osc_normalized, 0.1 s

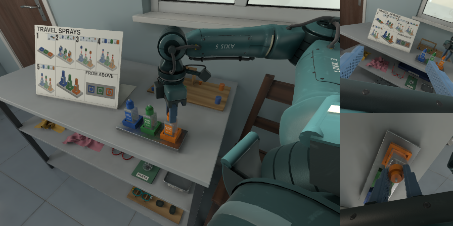R 373 -307 106, 0 0 -100, -90 44 0, 24. L 342 312 283, 71 -70 -7, -70 -71 3, 110. Base. Head -41 40. Camera 93 -56 431, 58 -51 -64, -66 -75 0

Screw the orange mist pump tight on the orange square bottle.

[0.000, 0.000, 0.000, 0.000, 0.000, 0.000, 0.36, 0.000, 0.000, 0.000, 0.000, 0.000, 0.000, -1.00, 0.000, 0.000, 0.000, 0.000, 0.000]
